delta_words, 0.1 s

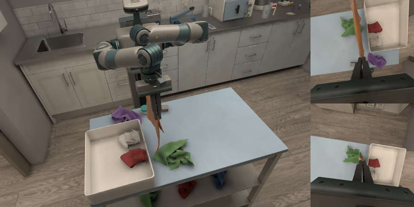R -34 579 581, 3 99 -14, -97 0 -26, 4. L -86 578 791, 0 100 0, -97 0 -25, 4. Base. Camera 1761, -5 66 75, 100 7 0

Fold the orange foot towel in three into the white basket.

R left 1 tipaway 0 close 4 L left 1 tipaway 0 close 4 B500440500
